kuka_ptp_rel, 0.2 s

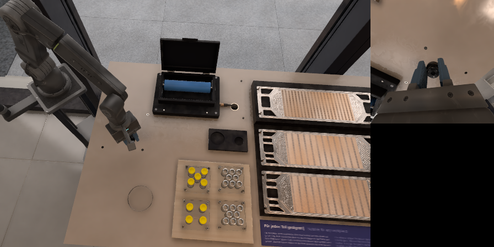R joints -20 22 110 -9 36 -150, 444 93 975, 24 -1 -97, -5 -100 0, 26. Camera 814 15 1787, -32 30 -90, 66 75 1

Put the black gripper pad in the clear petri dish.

PTP_REL {A1 3.76, A2 5.41, A3 -8.31, A4 0.00, A5 2.47, A6 -1.30}
GRIP(21.1)
